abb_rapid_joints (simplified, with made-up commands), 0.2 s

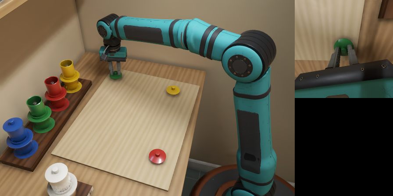R joints 3 12 91 0 76 57, 778 -43 37, 0 0 -100, 87 50 0, 22. Camera 125 653 768, 41 -60 -69, -83 -56 0
MoveAbsJ [3.4,12.5,91.2,-0.1,76.3,56.6], v10, fine, tool0;
g_MoveTo 22.0;

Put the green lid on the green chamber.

MoveAbsJ [3.4,12.5,91.2,-0.1,76.4,56.5], v10, fine, tool0;
g_MoveTo 8.5;
